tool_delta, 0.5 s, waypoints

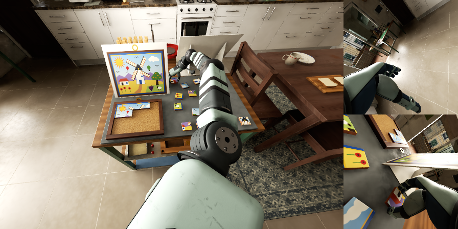R 16 532 662, -4 99 11, -98 -2 -20, 45, tips 12 10 105, 20 68 105, 6 68 106, -9 36 48. L -547 314 -137, 0 100 0, 88 0 -47, 81, tips 13 10 103, 18 -89 104, 3 -89 105, -11 -90 102. Base. Head -53 55. Camera 575, 0 82 57, 100 0 0

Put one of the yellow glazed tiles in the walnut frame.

R575469464499500490485t501514498i499494500m500493499r500500499 L500501500500500500500 E501500
